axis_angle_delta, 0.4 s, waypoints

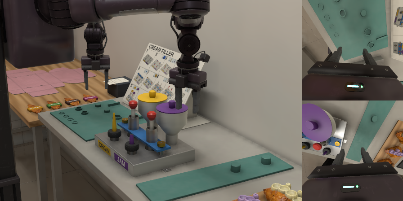R 461 -188 1079, 1 0 -100, 39 -92 0, 51. L 385 345 1017, 0 0 -100, 91 -40 0, 66. Base. Camera -366 -1400 1613, 47 82 -33, 87 -50 -1

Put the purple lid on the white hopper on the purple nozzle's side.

right position: -0.7 -2.6 -0.1; rotation: -0.06 0.09 -0.99 3.0; gripper: 6.6
left position: 0.0 0.0 0.0
base: 0.0 0.0 0.0
